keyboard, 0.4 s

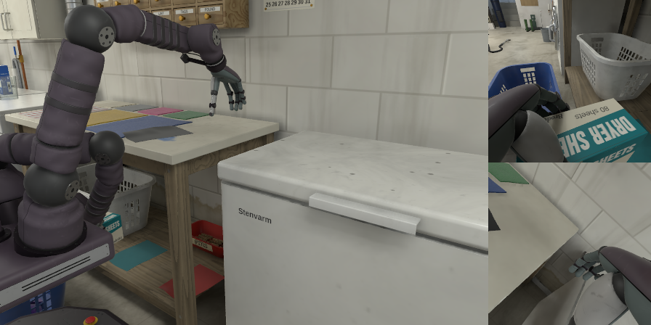R -73 210 1252, 0 100 0, 48 0 88, 114, tips 15 -25 137, 21 109 141, 4 109 141, -13 110 136, -28 111 118. L -608 712 1409, 30 82 49, 86 -1 -51, 69, tips 15 2 140, 21 -82 140, 4 -82 140, -12 -81 136, -28 -80 121. Camera 1181, 0 30 95, 100 2 0

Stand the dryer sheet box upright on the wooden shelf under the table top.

R> d1 f5 s1 L> f5 x15 thumb 1 0 0 little 0 -1 0
